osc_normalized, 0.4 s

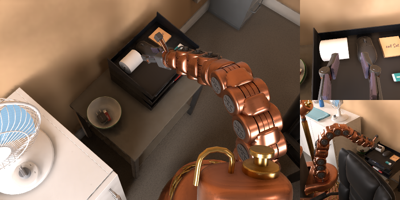R 626 268 698, 60 50 -62, 64 -77 0, 44. Camera -60 354 1752, 41 -6 -91, -9 -100 3

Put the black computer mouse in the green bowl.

[0.240, -0.231, -0.044, 0.064, -0.067, 0.087, 0.08]
